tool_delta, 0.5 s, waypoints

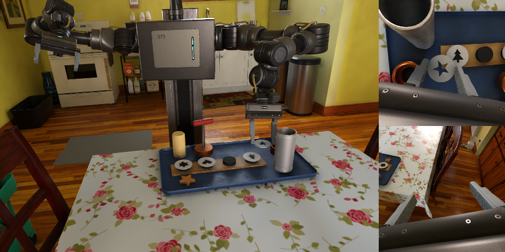R -460 141 901, 14 58 -80, -86 -32 -39, 110. L 224 394 756, -6 91 -42, -99 0 13, 54. Base. Camera 458, -2 40 92, 100 4 0

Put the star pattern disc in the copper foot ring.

R500500500 L468434485509500480492 B500500500
